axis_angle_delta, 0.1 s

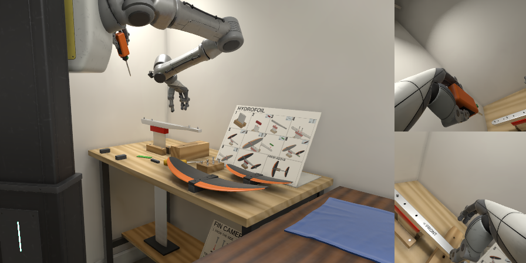R 629 -245 247, 3 -1 -100, 87 -49 3, 70, tips 12 8 134, 26 94 135, 7 96 135, -11 43 72. L 637 31 553, 38 -10 -92, -82 43 -39, 36, tips 14 -23 134, 25 -74 135, 7 -75 135, -11 -68 131. Base. Camera -829 -554 391, 97 14 -17, 15 -99 0

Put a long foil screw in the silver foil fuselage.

right position: -4.2 -5.6 0.0; rotation: 0.01 0.01 1.00 6.5; gripper: 5.2; thumb: 0.2 1.0 0.0; index: 0.0 -1.0 0.0; middle: 0.0 -1.1 0.0; ring: 0.0 0.0 0.0
left position: 0.0 -0.1 0.1; rotation: 0.11 -0.90 0.42 0.1; gripper: 2.1; thumb: 0.1 -3.8 -1.3; index: -0.1 1.8 -0.6; middle: -0.1 1.4 -0.5; ring: 0.0 0.2 -0.1
base: 0.0 0.0 0.0
